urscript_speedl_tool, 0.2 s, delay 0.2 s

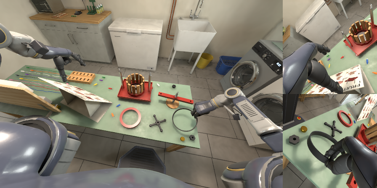R 375 610 256, 0 100 0, -100 0 -9, 0, tips 15 40 123, 25 53 125, 6 54 125, -10 44 56, -22 42 51. L -319 297 350, 0 100 0, -33 0 -95, 96, tips 15 12 123, 23 -106 124, 6 -106 125, -10 -40 66, -21 -39 60. Base. Camera 1470, 0 81 59, 100 0 0

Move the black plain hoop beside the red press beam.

speedl(in_tool([-0.004, -0.020, 0.115, 0.00, 0.00, 0.00]), a=5) # right
rq_move(255) # right
set_thumb([0.000, 0.000, 0.000]) # right
set_index([0.000, 0.000, 0.000]) # right
set_middle([0.000, 0.000, 0.000]) # right
set_ring([0.000, 0.000, 0.000]) # right
set_little([0.000, 0.000, 0.000]) # right
speedl(in_tool([0.000, 0.000, 0.000, 0.00, 0.00, 0.00]), a=5) # left
rq_move(0) # left
set_thumb([0.000, 0.000, 0.000]) # left
set_index([0.000, 0.000, 0.000]) # left
set_middle([0.000, 0.000, 0.000]) # left
set_ring([0.000, 0.000, 0.000]) # left
set_little([0.000, 0.000, 0.000]) # left
set_base([0.000, 0.000, 0.00])
